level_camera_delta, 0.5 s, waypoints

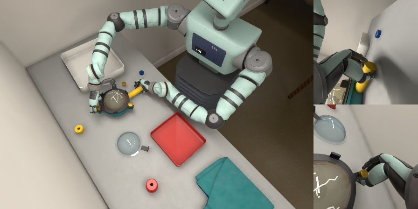R -291 891 469, 1 100 1, -30 1 -95, 26, tips 14 21 104, 18 59 105, 3 60 105. L -94 958 627, -53 85 -1, 58 35 -74, 25, tips 13 -19 104, 19 -57 105, 2 -57 105. Base. Camera 979, 1 88 48, 100 -1 0

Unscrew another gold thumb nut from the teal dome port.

R499500498500624501506t499496500i500502500m501502500 L501499501500501500485t507448463i496537478m502520491 B500500500
